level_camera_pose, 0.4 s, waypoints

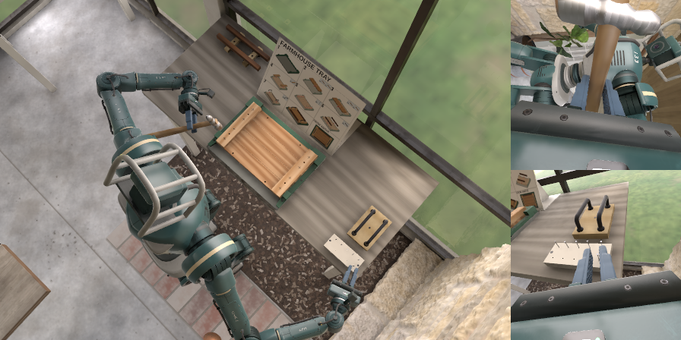R 255 1686 94, 40 34 85, 90 0 -43, 13. L -333 1533 609, 11 -7 -99, -30 -95 3, 23. Base. Camera 1744, -6 96 28, 100 6 0
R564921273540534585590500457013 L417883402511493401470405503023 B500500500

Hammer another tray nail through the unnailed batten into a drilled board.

R565925275540535585591501458013 L417883402511493401470405503001
